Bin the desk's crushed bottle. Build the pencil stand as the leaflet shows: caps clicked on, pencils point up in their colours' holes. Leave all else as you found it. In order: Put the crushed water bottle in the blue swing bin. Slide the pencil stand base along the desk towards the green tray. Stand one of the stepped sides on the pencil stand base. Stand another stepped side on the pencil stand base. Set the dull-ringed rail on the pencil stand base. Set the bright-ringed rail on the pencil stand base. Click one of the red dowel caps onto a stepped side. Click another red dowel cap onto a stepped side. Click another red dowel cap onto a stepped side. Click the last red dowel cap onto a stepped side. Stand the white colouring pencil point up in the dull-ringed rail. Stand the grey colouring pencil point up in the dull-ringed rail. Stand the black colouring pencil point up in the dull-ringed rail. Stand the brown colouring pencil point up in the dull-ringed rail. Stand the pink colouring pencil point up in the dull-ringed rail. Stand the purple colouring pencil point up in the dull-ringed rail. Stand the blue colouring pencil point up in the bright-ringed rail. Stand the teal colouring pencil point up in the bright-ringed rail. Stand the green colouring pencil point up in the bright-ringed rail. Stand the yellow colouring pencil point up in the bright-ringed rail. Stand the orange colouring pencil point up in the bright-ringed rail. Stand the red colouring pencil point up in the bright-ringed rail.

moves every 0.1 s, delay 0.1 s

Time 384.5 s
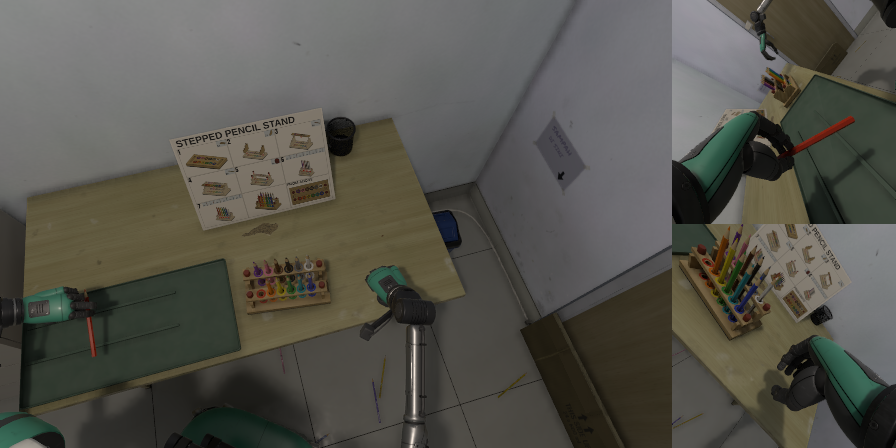C565 R531760327509599507450499587024t515527624i521566625m504566626r487567622l472569610e533721222 L357762317523590538404528493006t515464624i524444626m507443626r490457556l478459551e335740221

L564481507522506499500e525514492
L564483508521506500500e525513495
L564484508521507500500e524512498
L564484508522507500500
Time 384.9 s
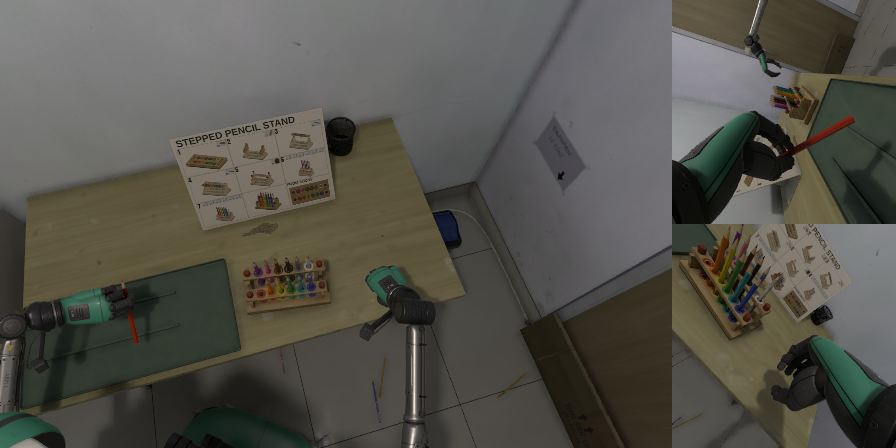C565 R531760327509599507450499587024t515527624i521566625m504566626r487567622l472569610e533721222 L384753321527575561404527510006t515464624i524444626m507443626r490457556l478459551e345746218

L563485508522506500500
L564485509522506500500e509506508
L565487509522507500500e507505512
L564492509522507500500e515507514
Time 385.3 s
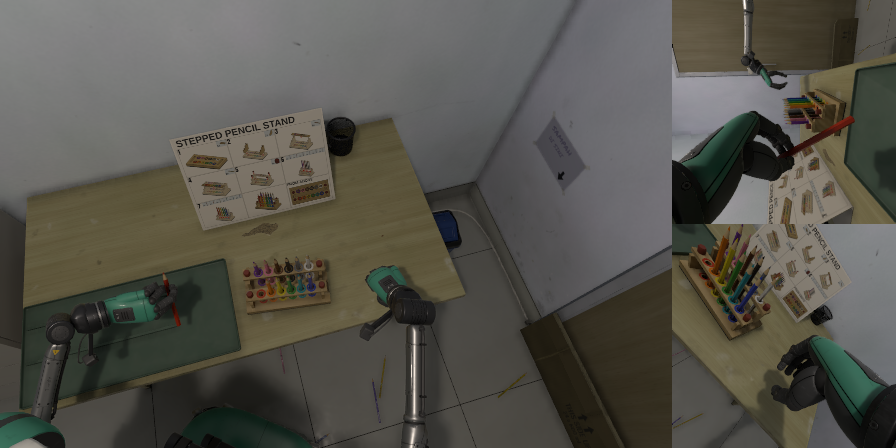C565 R531760326509599507450499587024t515527624i521566625m504566626r487567622l472569610e533721222 L411746325533553578406520526006t515464624i524444626m507443626r490457556l478459551e351749221

L565494510523507500500e511506520
L566498510523507500500e509506524
L565501510523507501500
L557506508520506501500
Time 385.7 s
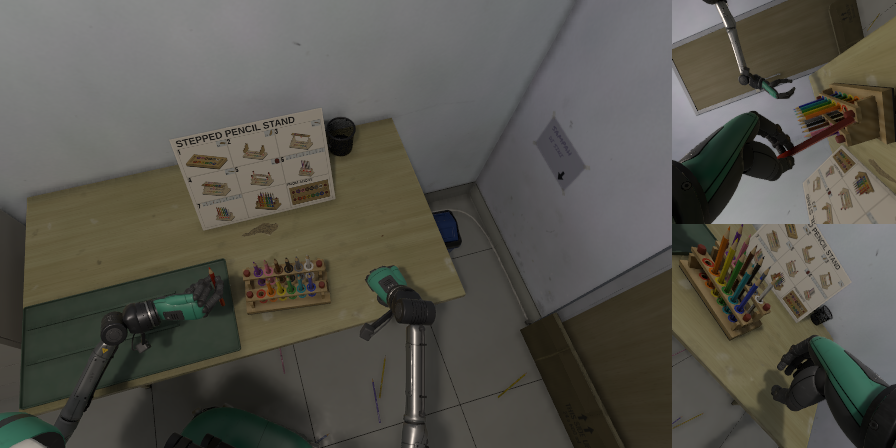C565 R531760327509599507450499587024t515527624i521566625m504566626r487567622l472569610e533721222 L439743330541525588409509540006t515464624i524444626m507443626r490457556l478459551e358752230

L541513506514505501500
L523517503507503500500
L508516502503501500500
L501511500
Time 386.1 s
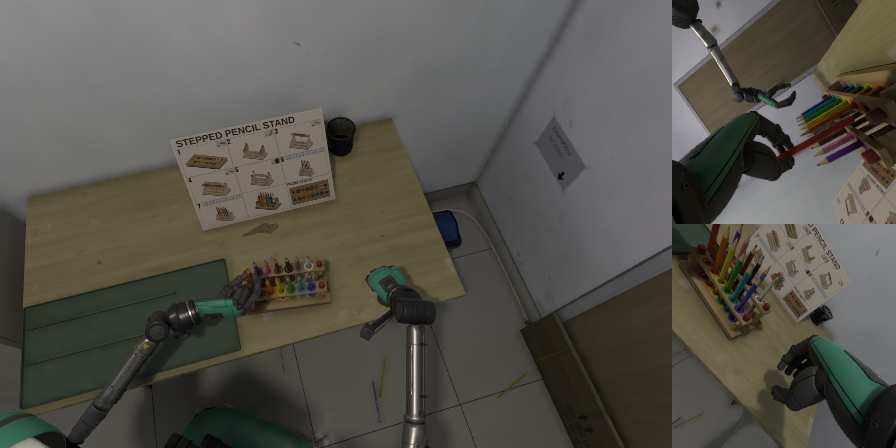C565 R531760327509599507450499587024t515527624i521566625m504566626r487567622l472569610e533721222 L454747332545510589411501545006t515464624i524444626m507443626r490457556l478459551e362753234

hold
L500502500
hold
hold
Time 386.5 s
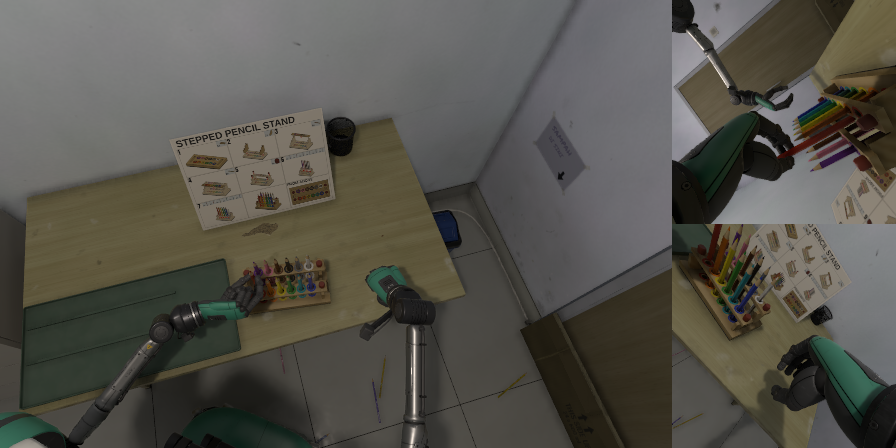C565 R531760327509599507450499587024t515527624i521566625m504566626r487567622l472569610e533721222 L454749332545510589411501545006t515464624i524444626m507443626r490457556l478459551e361752234

hold
L500504500499500500500
L500507500498500500500
L501509499
L500509499
